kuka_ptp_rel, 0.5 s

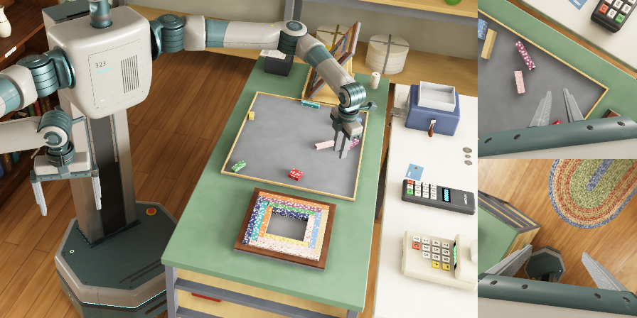R joints 101 65 -85 119 -78 101 -97, 491 -361 271, -1 0 -100, -47 -88 0, 128. L joints 86 60 -94 73 -94 87 88, 633 572 99, -7 9 -99, 96 -26 -9, 29. Torso joints 725. Base. Camera 1557 -725 1341, -57 51 -64, 64 77 4

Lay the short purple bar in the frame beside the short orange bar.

R: PTP_REL {A1 -0.03, A2 -0.05, A3 -0.02, A4 -0.10, A5 -0.03, A6 -0.01, A7 -0.06}
L: PTP_REL {A1 -4.52, A2 7.78, A3 2.52, A4 -7.36, A5 4.02, A6 -5.55, A7 -0.48}
